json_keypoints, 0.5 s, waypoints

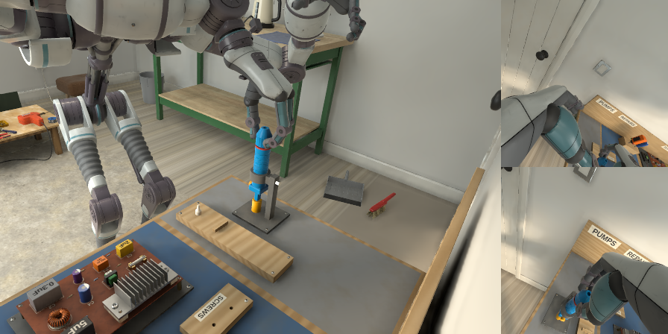R 761 50 197, -1 1 -100, 99 12 -1, 23, tips 22 35 153, 34 79 155, 9 80 154. L 667 299 401, 36 -84 -40, -83 -48 27, 119, tips 21 14 152, 30 -130 154, 6 -130 154. Camera 1217 -395 488, -64 58 -50, 64 77 8
{"right": {"points": [761.4, 49.7, 317.4, 739.0, 47.8, 197.6, 782.0, 53.1, 197.3], "thumb": [21.6, 35.4, 153.2], "index": [33.8, 78.8, 154.8], "middle": [9.3, 79.6, 153.6]}, "left": {"points": [624.1, 400.6, 449.9, 608.9, 266.0, 420.2, 724.7, 333.0, 382.6], "thumb": [21.4, 13.5, 151.9], "index": [29.9, -129.6, 153.6], "middle": [5.8, -130.1, 154.5]}}

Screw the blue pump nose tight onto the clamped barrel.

{"right": {"points": [762.3, 51.2, 317.3, 752.2, 61.9, 197.4, 770.9, 40.7, 197.2], "thumb": [23.0, 53.4, 148.3], "index": [32.1, 69.1, 151.9], "middle": [8.9, 73.1, 151.1]}, "left": {"points": [624.1, 401.6, 449.5, 608.9, 267.0, 419.9, 724.8, 334.0, 382.4]}}
